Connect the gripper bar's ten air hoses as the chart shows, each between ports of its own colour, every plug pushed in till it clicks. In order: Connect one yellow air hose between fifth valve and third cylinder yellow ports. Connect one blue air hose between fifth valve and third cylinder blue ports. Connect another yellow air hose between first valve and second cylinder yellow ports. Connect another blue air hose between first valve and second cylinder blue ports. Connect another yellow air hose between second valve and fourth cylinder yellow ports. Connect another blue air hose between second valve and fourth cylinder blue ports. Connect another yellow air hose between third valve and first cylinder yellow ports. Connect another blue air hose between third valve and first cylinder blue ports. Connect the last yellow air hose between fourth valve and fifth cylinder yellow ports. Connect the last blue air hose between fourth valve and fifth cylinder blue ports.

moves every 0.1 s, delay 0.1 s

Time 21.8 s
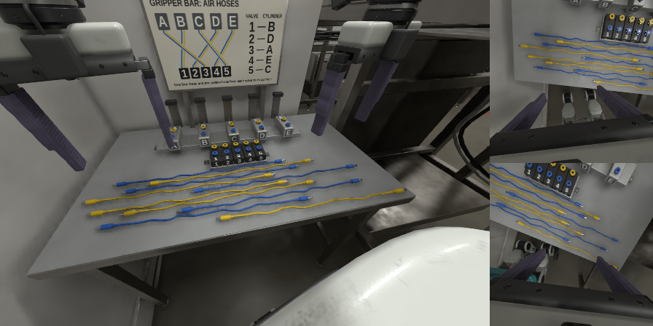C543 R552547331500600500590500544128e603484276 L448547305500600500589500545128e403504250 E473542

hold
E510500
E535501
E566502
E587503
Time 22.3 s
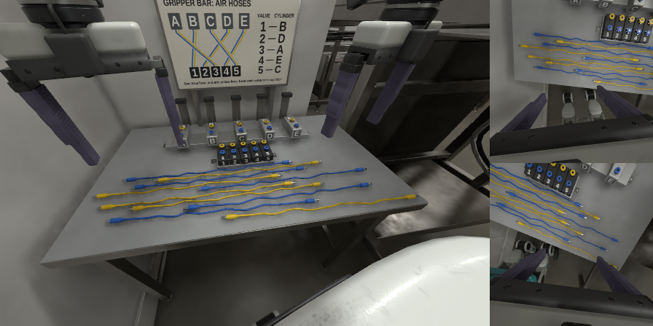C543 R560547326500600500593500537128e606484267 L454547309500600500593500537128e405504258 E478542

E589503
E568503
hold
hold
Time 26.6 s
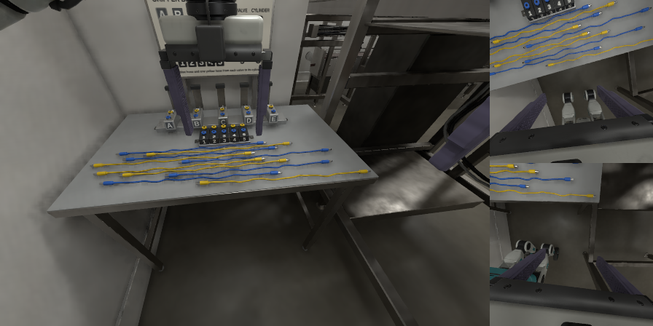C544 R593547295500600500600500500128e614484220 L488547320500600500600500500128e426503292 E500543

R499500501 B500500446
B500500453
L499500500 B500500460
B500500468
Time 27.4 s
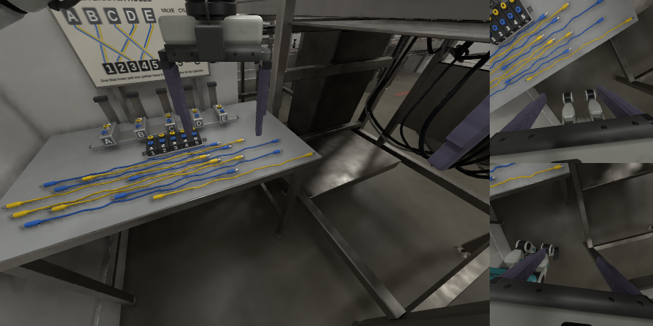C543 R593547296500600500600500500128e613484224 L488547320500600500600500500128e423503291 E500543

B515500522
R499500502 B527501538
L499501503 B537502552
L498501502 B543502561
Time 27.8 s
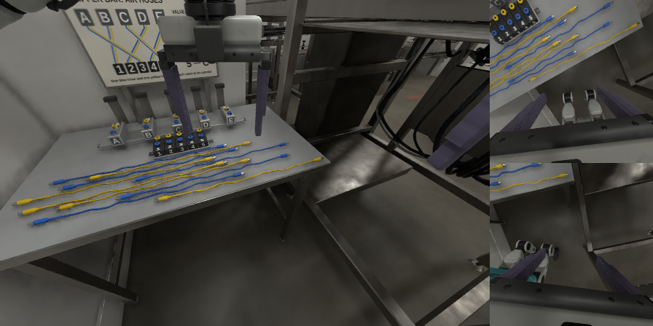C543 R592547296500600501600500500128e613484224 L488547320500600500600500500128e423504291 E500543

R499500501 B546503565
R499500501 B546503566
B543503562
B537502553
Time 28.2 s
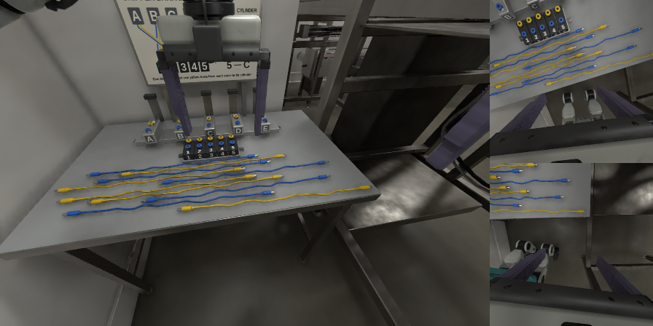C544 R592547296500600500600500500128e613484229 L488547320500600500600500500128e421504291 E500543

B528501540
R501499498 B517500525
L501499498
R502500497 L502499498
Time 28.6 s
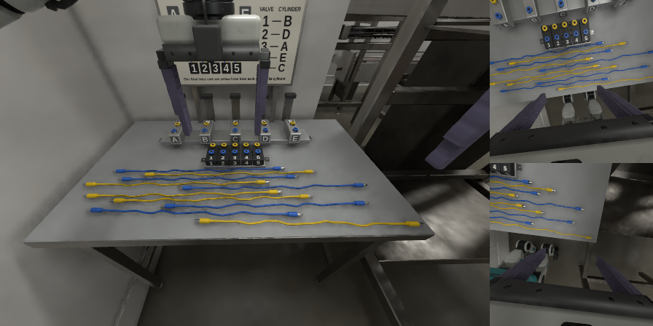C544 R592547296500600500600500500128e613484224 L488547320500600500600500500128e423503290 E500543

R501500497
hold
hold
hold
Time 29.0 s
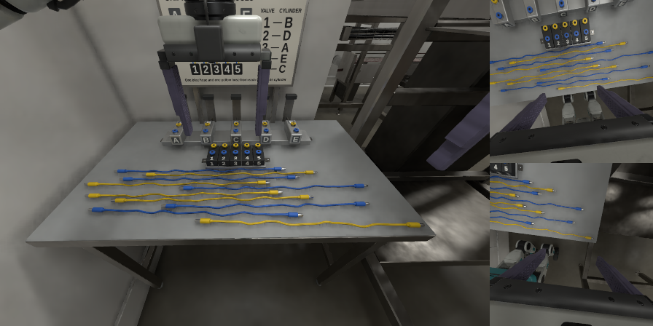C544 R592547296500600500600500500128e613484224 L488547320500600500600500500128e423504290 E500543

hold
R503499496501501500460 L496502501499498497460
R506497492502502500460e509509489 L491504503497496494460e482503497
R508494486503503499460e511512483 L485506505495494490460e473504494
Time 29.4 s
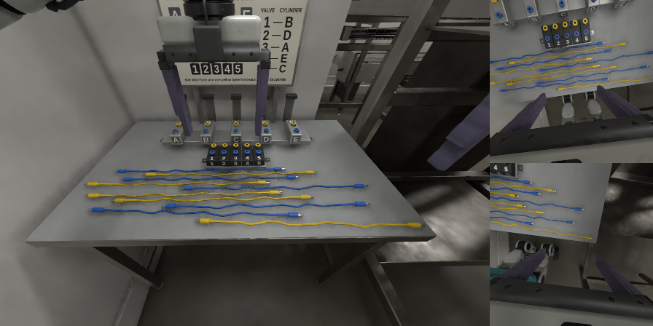C544 R593547295500600501600500499128e614485223 L487547320502600499600498501128e422504290 E500543

R512492482504504498500 L482508506493492487500e466512494
R513493479505504499460 L477510507492489484460
R513495477505504500460 L475511508492487482460
R512497477505504500460 L476512508492486482460
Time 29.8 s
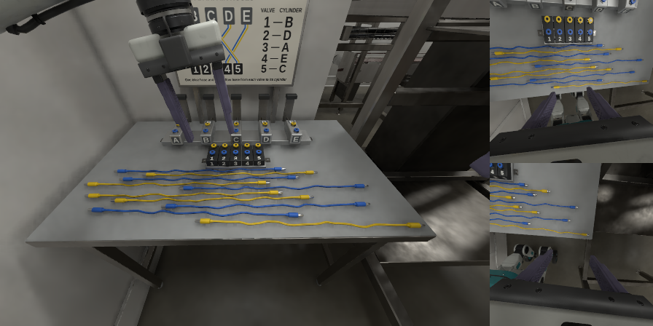C544 R598544286501600509600500493076e620494209 L478552324525596490596477518057e402513287 E500543

R511498478505504501460 L477512508492486482473
R508502480505503502475 L478512508493485482500
R505506482505502503500 L479512509493484482500
R502508485504500504500 L481513511493483483500
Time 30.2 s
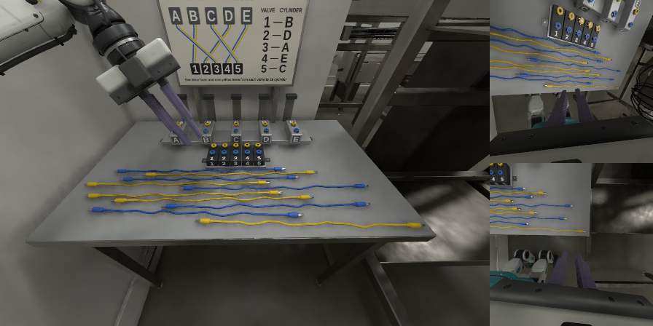C544 R602544277499598518599503488021e623505196 L468557327554584489579455542021e385526278 E500543

R498510489504498505500 L482513513493483483500
R495513493505496506500 L484513514494482484500
R491515496506495508500 L485513516494482484500
R487515500506493509500 L486512518494481485500
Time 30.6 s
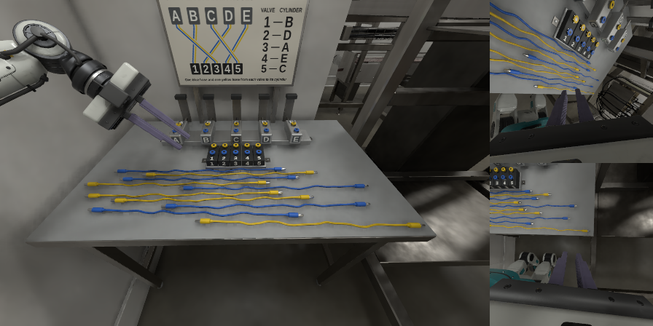C544 R601549273489596526599513492021e624516188 L460563333575566499551444565021e375536268 E500543

R484515505506490510500e504524494 L487513521494481486500
R482514509506488510500e506522500 L488514523495481486500
R480513511506488510500 L489515524494480486500
R479512513506488511500 L490514524494480486500
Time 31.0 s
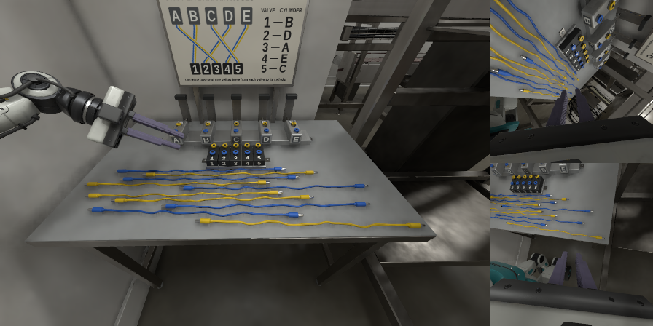C544 R594556276470590532595528510021e626526186 L454569343586549518516443580021e370543260 E500543

R479511516506488511500 L490514526494480487500
R480510518506488511500 L490515527493480488500
R480510519507488510500 L491515527492480488500
R480510521507488510500 L491514527492480487500
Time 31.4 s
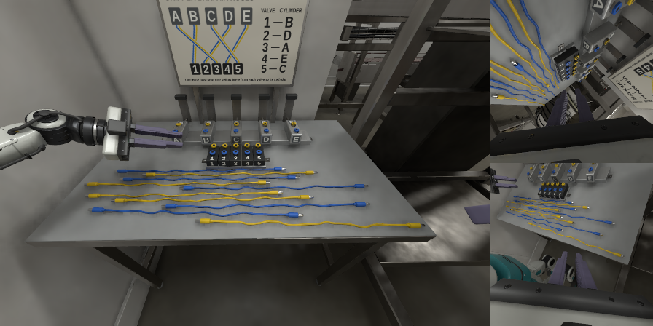C544 R584561283449580532586542530021e629530191 L450576354585535540479452586021e368548257 E500543

R481511523507488510500 L490514526492481487500
R482513525507489509500 L490514526492481488500
R482515525506489507500 L490513525491480488500
R480516525505488506500 L490511524491481487500
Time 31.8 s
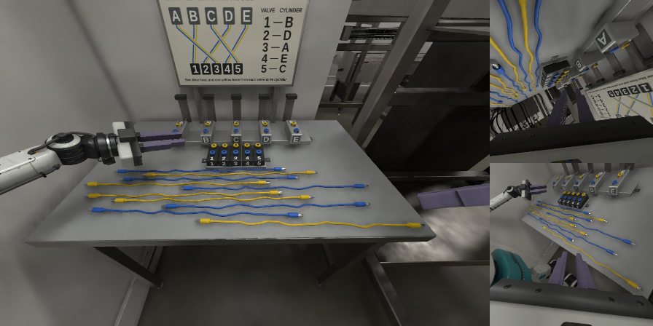C544 R576566294433568529571549550021e634533203 L446582366576525560447471580021e369553256 E500543

R479517525504487504500 L490511523491481487500
R478517523503487501500 L488511522490481488500
R477515520502487500500 L487509520489481488500
R476512518501486498500 L486507518490482489500
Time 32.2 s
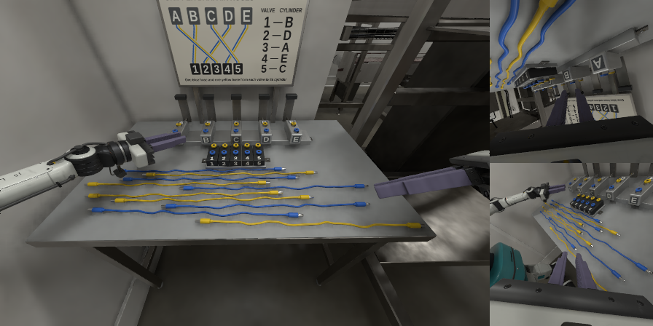C544 R567573303425564519558550564021e636536218 L442586375563522575425492565021e370555257 E500543

R475510516500486496500 L485506516490482490500
R475508515500487495500 L482506514490482490500
R476506515500487494500 L480505512490483491500e502486508
R475505515500488493500 L479504510490483491500
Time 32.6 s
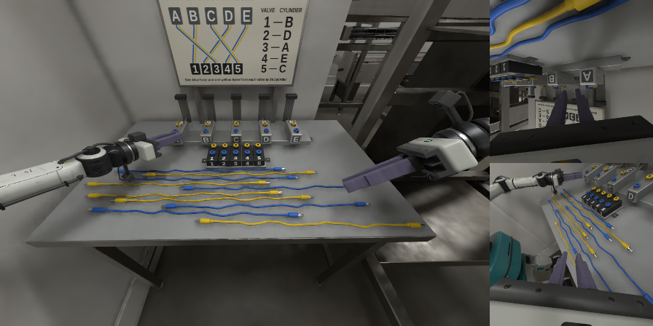C544 R555578311427568501544547577021e633543245 L433589383542527587409517538021e371549262 E500543

R475505515500488492500 L477504508490483492500
R476505514500488491500 L475503506490483493500
R476505514501489491500 L472502504490482493500
R475506514501490490500 L469502501490481493500
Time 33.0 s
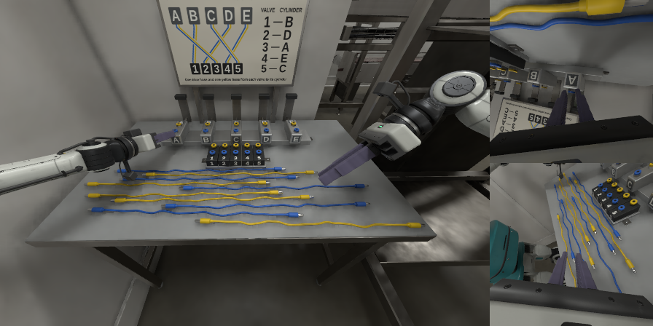C544 R545580317435575488535543583021e626544261 L424590386525535590406531514021e372544263 E500543

R475507513501490489500 L467501498490481494500
R476507513501490488500 L465501495490480494500
R476507512501491487500e465485534 L464500493491480494500
R476507511501491487500e463483530 L463500489491479495500e500496500
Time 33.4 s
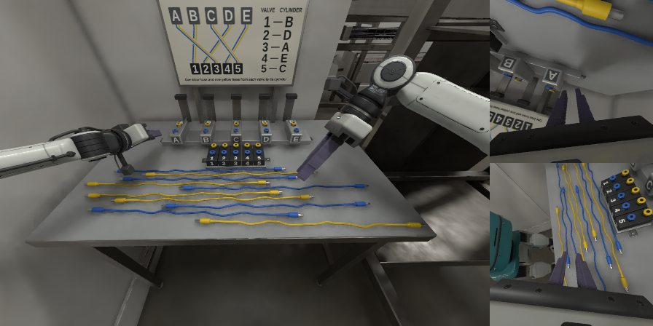C544 R534582323451585480527537589021e612542279 L410591386502548588411540480021e372539264 E500543

R477508511502491487500e460486527 L463500486490479495500e500491499
R478509511502491487500 L465501483490479495500
R479509510502491486500 L467499481490479495500
R480509509503492485500 L469500478489479495500
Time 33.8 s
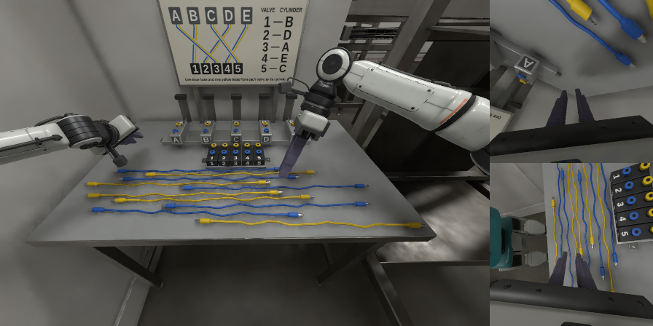C544 R523586329476594475520530593021e589535294 L392591379477562575428541444021e372535263 E500543

R481508509504492485500 L471500476489479496500
R483507509505492485500 L475499473489479496500
R484506509505492485500 L479499470489479496500
R485504508506492485500 L483499468488479496500
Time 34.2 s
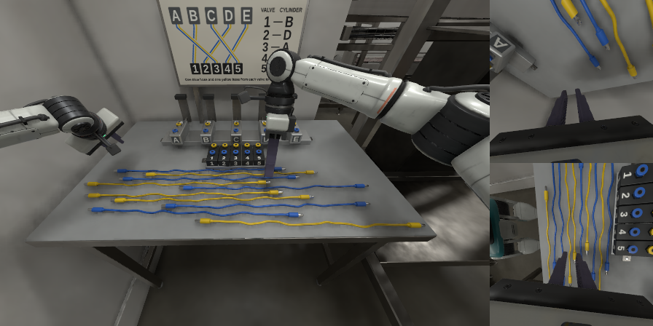C544 R515590333501598479514521597021e568531299 L379591367462575553454534418021e372532264 E500543

R486502509506492485500 L488499466486480496500
R487499510507493485500 L493497464485481496500
R487497509508493485500 L498497464485482496500e507491508
R488495507507494487500 L502496467487484496500e508487509
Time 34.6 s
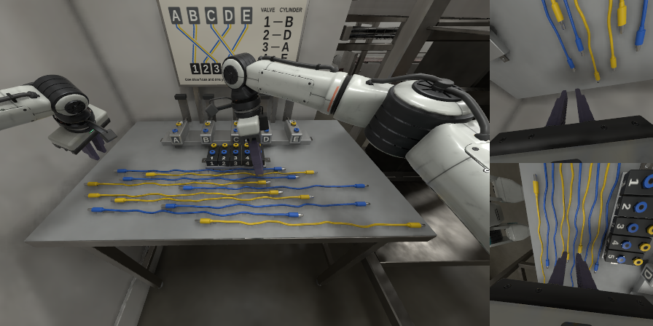C544 R509590336523596487507511599021e553529299 L375590353455585527479520404021e374530266 E500543

R491495507506495489500 L504495472488487497500
R494496505505496492500 L505495479491491497500
R495497503504498495500 L504497486494495498500
R498499502502499497500 L502498493496497499500
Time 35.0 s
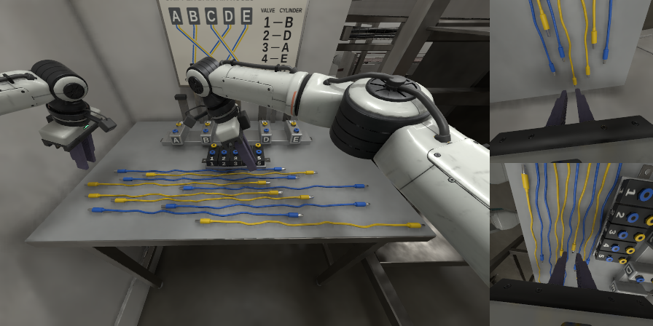C544 R505589339540592498500502600021e539527297 L376589341457590503499503400021e377527269 E500543

R500500501
hold
hold
hold
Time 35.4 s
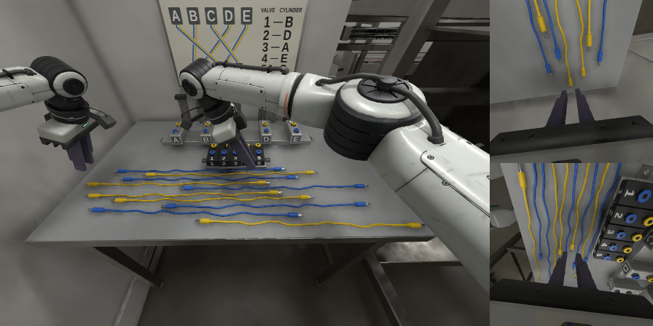C543 R505588340543590500499500600021e537527296 L377588339458591499502500400021e377527270 E500543

hold
R502506501500500501495 L497507500
R505514501 L495515500
R508522501 L492522500500501501500
R510527501e511510504 L491527501501501501500
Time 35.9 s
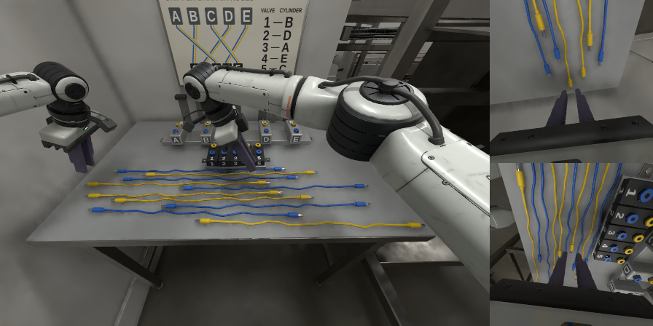C543 R506592340542591501499500600021e541530298 L375593339458591499501500400021e377529269 E500543

R511529501e510510504 L491529500
R511528501 L490528500
R509524501 L491525500
R508520500 L493520500
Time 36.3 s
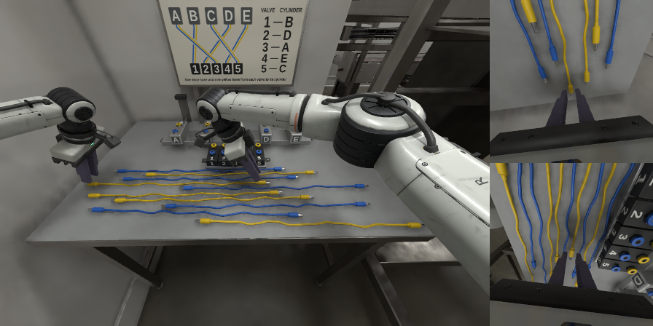C544 R511605340542591500500500600021e545535299 L371605339457590500501500400021e376533269 E500543

R506515500 L495514500
R504510500 L496509500
R501504500 L498505500
hold
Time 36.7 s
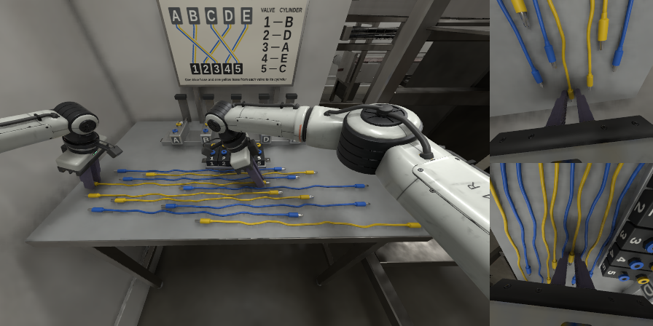C544 R513610340542591500500500600016e547537299 L369610339457590500501500400021e375535269 E500543

hold
R500500500500500500491 L501500501500501500486
hold
hold
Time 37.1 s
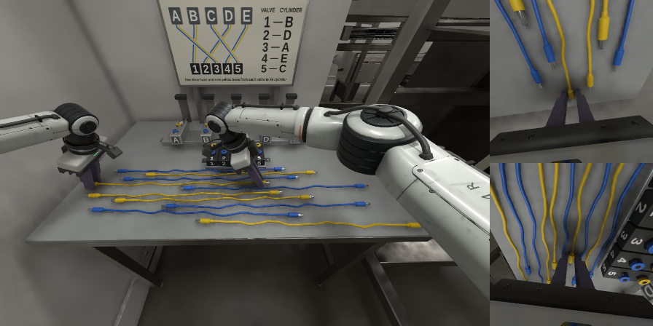C543 R513611340542591500500500600016e547537299 L369611339457590500500500400019e375535269 E500543

hold
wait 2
R500495501500500502500 L500495500500499498500
R500489501500500504500 L501490501500499495500e499494498
R501483499500502508500 L506483503501499492500e499490498
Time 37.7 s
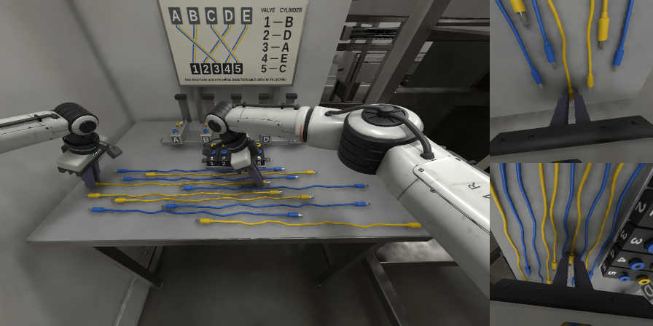C544 R513610341541591500499500600012e548537299 L369610339458591500500500400013e375535269 E500543

R504479497501504512500 L512477505501498488500e499491497
R509476494503508516500 L519475508501497484500
R512475490503511519500 L526476510502495481500
R514477487503513521500 L532477511502493479500
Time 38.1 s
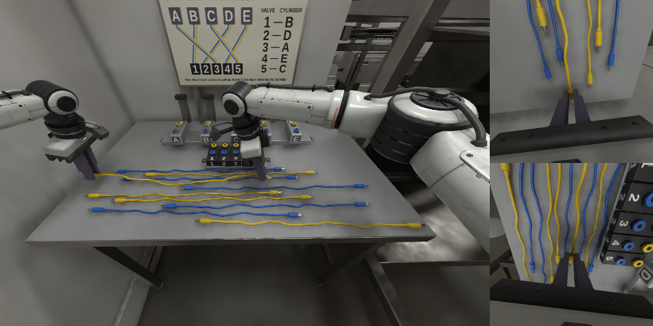C544 R516600339521598502508496600012e570531299 L376600342479598500505501400013e376531268 E500543

R516479485504515521500e567497482 L535478511502493478500
R517479484504516521500e565500476 L535479512503493478500
R516479484504515521500e561505471 L535480512503492478500
R515482490505516521500e554507468 L536482514504492479500
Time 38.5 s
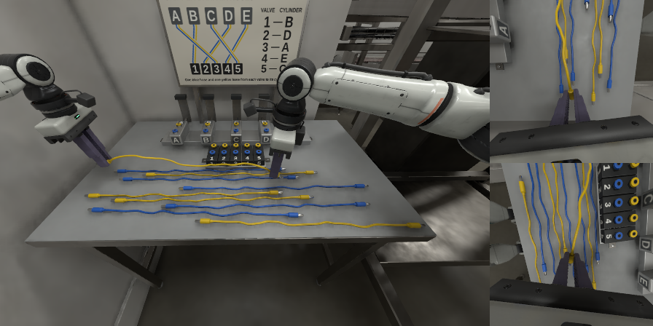C544 R523590332489599509532495595012e599531289 L391590347512599504517502401012e377531271 E500543

R514485498506517519500 L537484517504493480500
R512487508508517517500 L537487520504493481500
R510490517510518515500 L537490523505492482500
R508492525511519514500 L537492526506491483500
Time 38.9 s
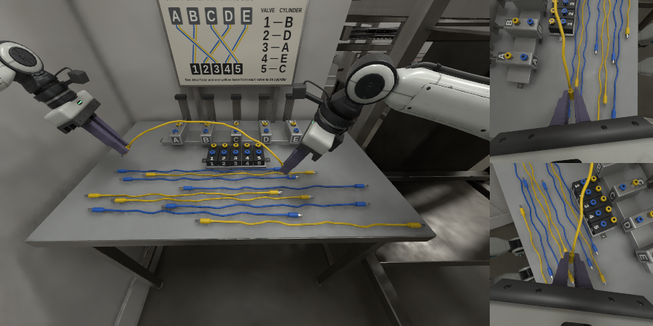C543 R529583333467591526557497582012e615534276 L408583355540591512528500404012e379533273 E500543

R507493529512520513500 L537493527507491483500e501507503
R507494530512520512500 L538493528507492483500
R505494528513519512500 L540494528507492483500
R502495524515519512500 L542496527508492483500
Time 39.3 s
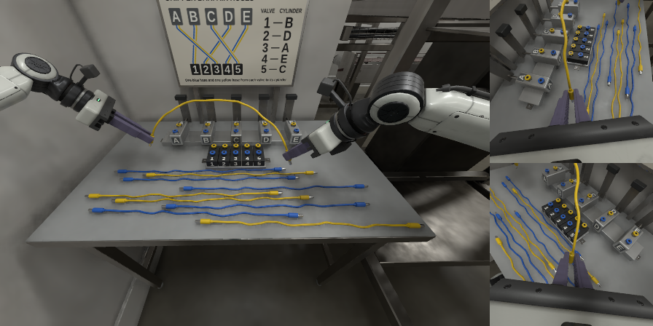C543 R531581344462579549577497564012e620538271 L422581366557578525539500408012e380536275 E500543

R498496520517518511500 L544496527509492483500
R494497516517517509500 L546496527510493483500e504516504
R490499512517516507500 L548497527510493484500e507519506
R485502510514515506500 L549498528508493487500e513517511
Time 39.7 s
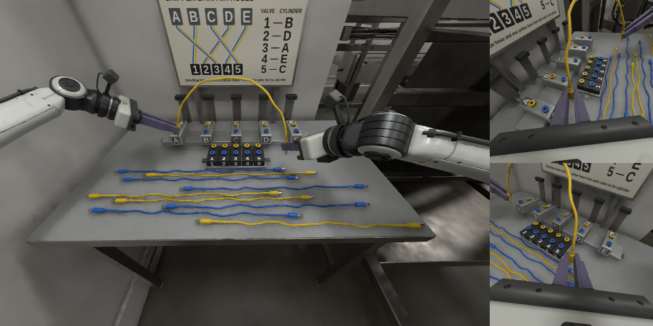C543 R531579353468558575592499540012e620544270 L442578378572557540549500413012e382543277 E500543

R480505508510514504500 L550498529506494491500
R476510506506513502500 L552500530503494496500
R474512506503512501500 L551500530502494499500
R477511511501509500500e460510525 L546500528501495500500
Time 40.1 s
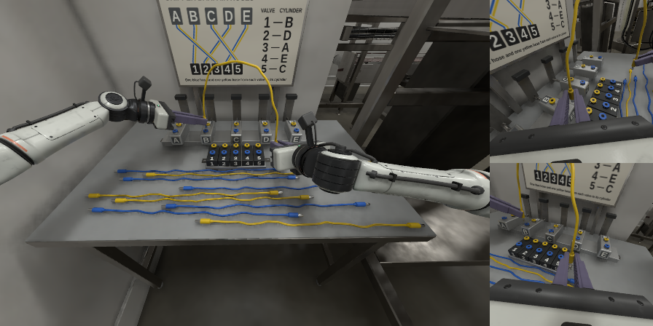C544 R522582356483543588598500519012e607555281 L464578391574543552557499418012e391549284 E500543

R481510518500507500500 L539501525501496500500
R487507528500504500500 L532501521
R492505535500502500500 L525502518e531495514
R496503535 L519502515500499501500e527497510
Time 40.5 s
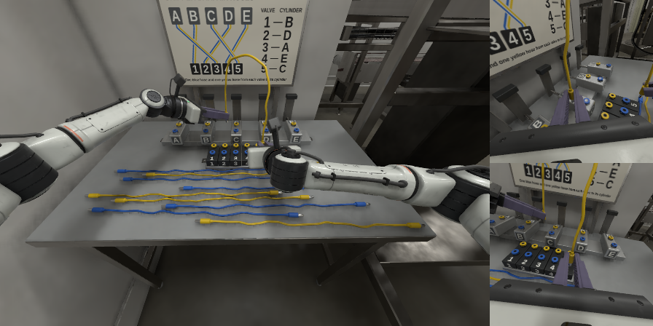C544 R513586367493542590600500507012e590559291 L484578403572541556562499421012e411548295 E500543

R497502531 L514502511e522500508
R498501523 L510502507
R500500515 L506500505
R500499507 L503500502
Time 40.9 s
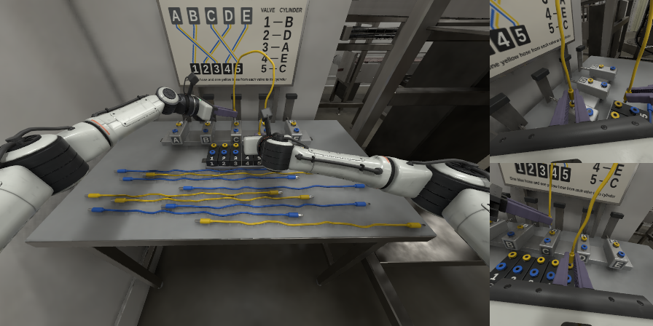C544 R512587378494542590600500507012e587558292 L489579407571542556562499422012e417548298 E500543

hold
R500500500
hold
hold
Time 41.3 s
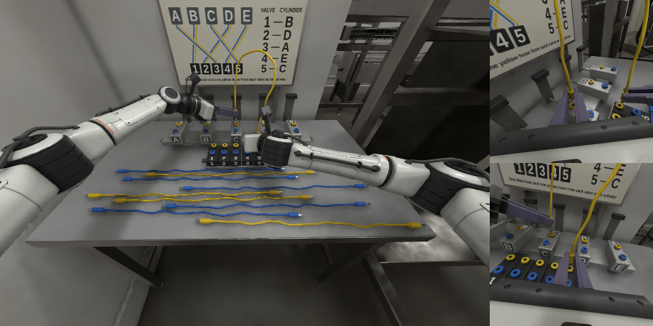C544 R512587380493542590600500507012e587558293 L490579407571542556562499422012e419548298 E500543

hold
hold
hold
R500503500 L501503501
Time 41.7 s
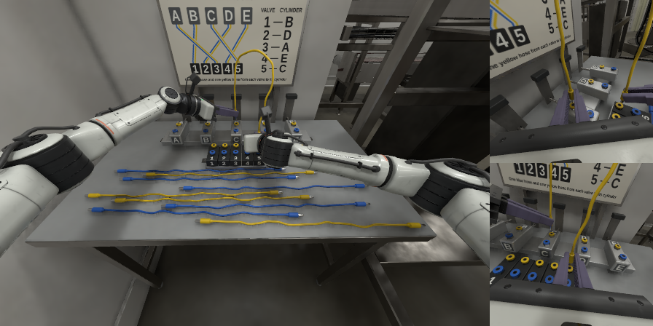C544 R512587380493542590600500507012e587558293 L490579407571542556562499422012e419548298 E500543

R501506501 L501507502
R501508501 L502510502
R500509501 L501510501
R500508500e499501500 L500509500
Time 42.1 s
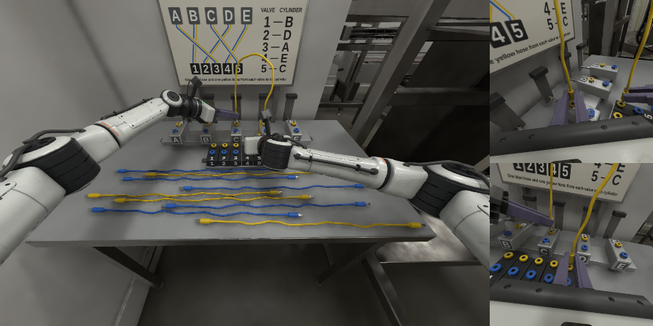C544 R512590381494542590600500507012e587560292 L490583408571542556562499422012e421550298 E500543

R499508500 L500508501
R500509500 L500509501
R500512499 L500511500
R500515499 L500514500
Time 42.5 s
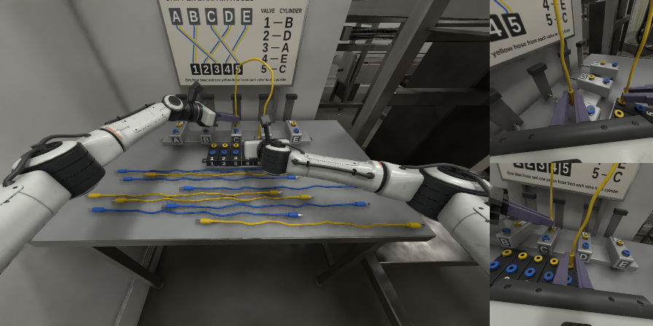C543 R512593381493541591600500507012e586562292 L490586408571542557562500422012e422552298 E500543

R500516499 L500515501
R500517500 L501517501
R500518500 L501518501
hold
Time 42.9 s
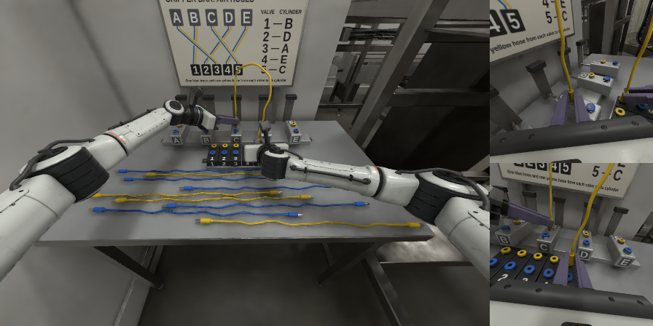C543 R512595381493539592600500507012e586564292 L490588409572540557563500422013e422555299 E500543

hold
R500510500 L501510501
R500506500 L501506501
R500502500 L500502501
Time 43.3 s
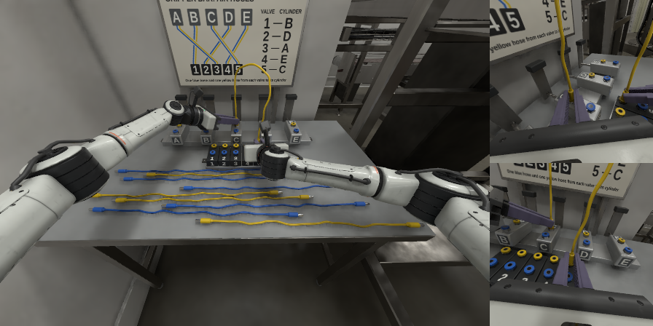C543 R512595381493540591600500507012e586563292 L490587409571541557562500422012e422554298 E500543

R500498500 L500498501
hold
R500497499 L500497500
hold
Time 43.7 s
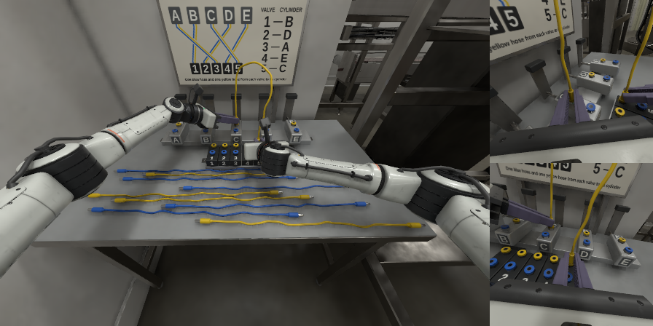C544 R512595380493542590600500507012e586562291 L490587408571542556562499422012e422553298 E500543

hold
hold
R500499499 L500499499500500500500
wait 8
R500499499500500500514 L500499499500500500515
R500499499500500500509 L500499499500500500509
hold
hold
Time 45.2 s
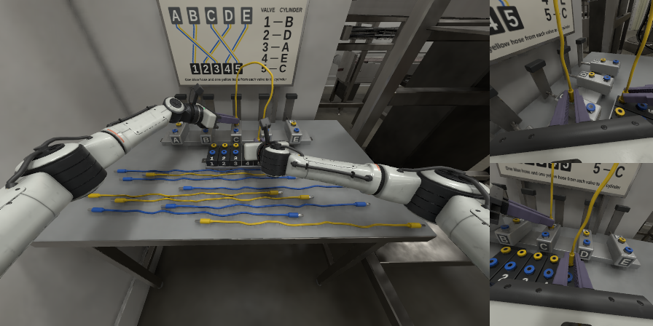C544 R512595380493542590600500507012e586562291 L490587408571543556562499422012e422553298 E500543

hold
hold
hold
L500501500
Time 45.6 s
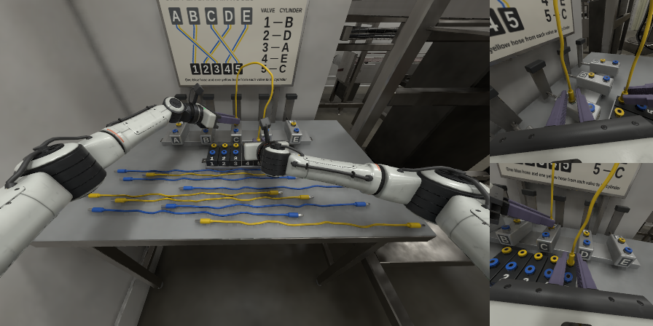C544 R512595380493542590600500507021e586562292 L490587408571543556562499422021e422553298 E500543

hold
hold
R501499495 L498498499
R502497487 L495496496501500500500
R502495477 L490494492
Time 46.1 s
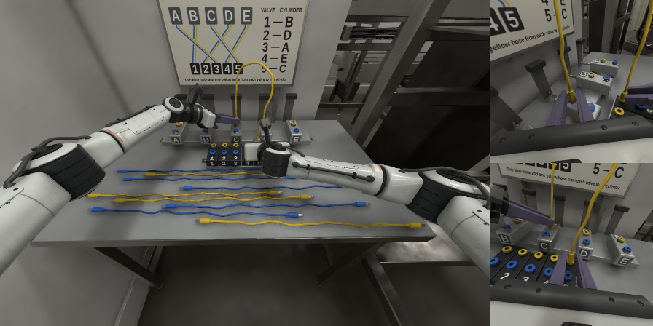C544 R513594378493542590600500507021e588563291 L489586407571542556562500422021e419553297 E500543

R501494469 L486494489
R502494464499499499500e512499495 L481493486500501501500
R503495462497498499500e512495496 L478494482499502502500
R502495468492496498500 L474495480496504506500
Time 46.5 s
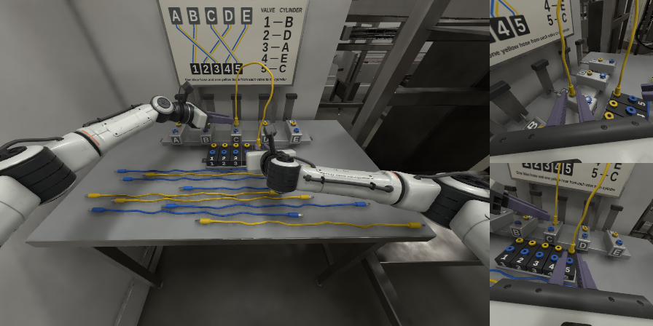C544 R513592364492543590600499509021e591563289 L483584402571543556562501422021e410552295 E500543

R500496476487493496500 L470497478494506509500
R499497485483489495500 L467497476492507512500
R498498490480487494500 L464500474490508515500e489474496
R499498493479487494500e503484502 L464500473490509517500e494473497
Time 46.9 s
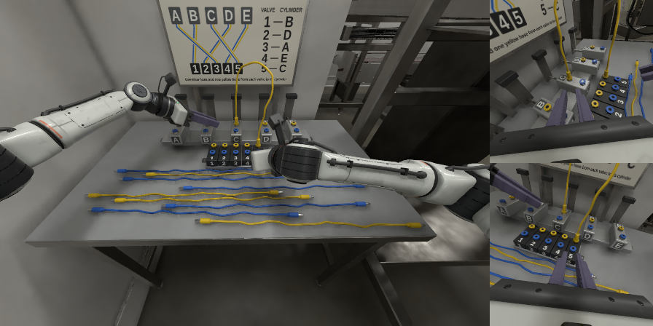C544 R514590355485562577597496522021e597557288 L469582392567559545555502416021e400545291 E500543

R499498493479486494500e500476504 L463500474490509517500e498477499
R500499491480484493500 L463502475490508517500e501479500
R503498490482483492500 L463503476490507517500
R506501488484482491500 L465505478491507518500
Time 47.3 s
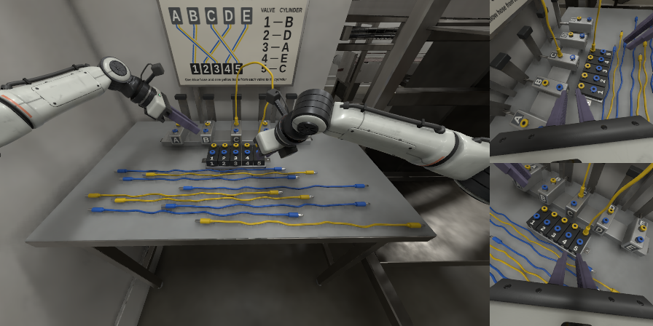C543 R514589351478586547588497548021e597545290 L450583379552582526543501410021e397533289 E500543

R509502488487481490500 L466506480492508518500
R511504487488479489500 L466507480493507518500
R512504487489478488500 L467507480494507518500
R512504487490479488500 L467508481494507518500
